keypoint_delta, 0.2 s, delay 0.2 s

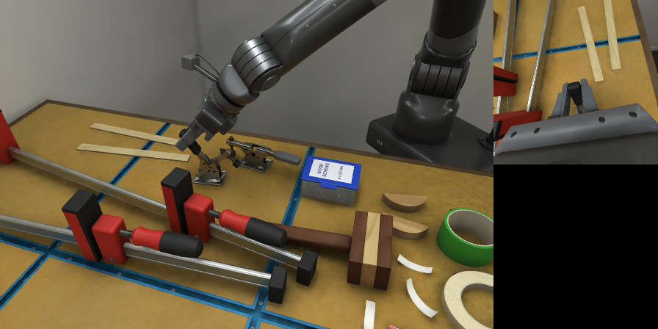R -135 416 613, -66 74 12, 18 0 98, 22. Camera 511, -2 62 79, 100 2 0

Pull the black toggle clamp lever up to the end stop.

R506504499498494521490494480
